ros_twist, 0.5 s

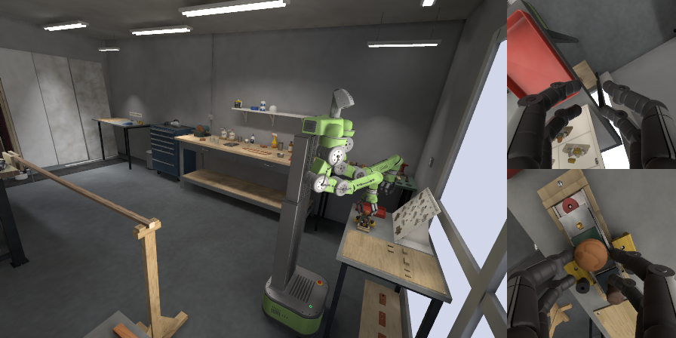R 329 129 71, 0 0 -100, 90 -43 0, 45, tips 18 -30 147, 18 30 147, -18 30 146, -18 -30 146. L 441 476 135, 0 0 -100, 54 84 0, 26, tips 18 21 146, 18 -21 147, -18 -21 147, -18 21 147. Base. Camera 278 -1432 766, -44 84 -32, 87 49 8

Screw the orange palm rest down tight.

right_twist: {linear: {x: 0.003, y: -0.003, z: 0.000}, angular: {x: 0.00, y: 0.00, z: 0.22}}
right_gripper: {position: 0.045}
right_thumb: {thumb_x: 0.000, thumb_y: 0.000, thumb_z: 0.000}
right_index: {index_x: 0.000, index_y: 0.000, index_z: 0.000}
right_middle: {middle_x: 0.000, middle_y: 0.000, middle_z: 0.000}
right_ring: {ring_x: 0.000, ring_y: 0.000, ring_z: 0.000}
left_twist: {linear: {x: 0.000, y: 0.000, z: 0.000}, angular: {x: 0.00, y: 0.00, z: 0.00}}
left_gripper: {position: 0.026}
left_thumb: {thumb_x: 0.000, thumb_y: 0.000, thumb_z: 0.000}
left_index: {index_x: 0.000, index_y: 0.000, index_z: 0.000}
left_middle: {middle_x: 0.000, middle_y: 0.000, middle_z: 0.000}
left_ring: {ring_x: 0.000, ring_y: 0.000, ring_z: 0.000}
cmd_vel: {linear: {x: 0.000, y: 0.000}, angular: {z: 0.000}}
